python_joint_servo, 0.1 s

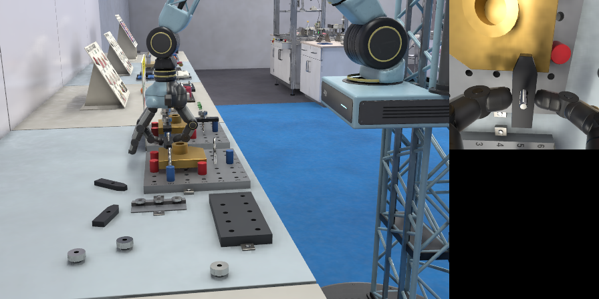R joints -5 33 -5 118 6 29 -9, 626 10 60, 0 0 -100, 100 8 0, 24, tips 0 -26 158, 30 97 176, 0 22 160, -30 95 176. Torso joints 537. Base. Camera 522 1415 427, -4 -96 -27, -100 4 -1
arm.servo_j([-0.089, 0.580, -0.089, 2.066, 0.108, 0.503, -0.157])
arm.gripper.move(0.024)
arm.move_thumb(0.000, -0.026, 0.158)
arm.move_index(0.030, 0.097, 0.176)
arm.move_middle(0.000, 0.022, 0.160)
arm.move_ring(-0.030, 0.095, 0.176)
torso.move(0.537)
base.move(0.000, 0.000, 0.000)

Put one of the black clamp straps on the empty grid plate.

arm.servo_j([-0.089, 0.577, -0.089, 2.065, 0.107, 0.508, -0.156])
arm.gripper.move(0.032)
arm.move_thumb(0.000, -0.032, 0.158)
arm.move_index(0.030, 0.101, 0.173)
arm.move_middle(0.000, 0.027, 0.160)
arm.move_ring(-0.030, 0.099, 0.174)
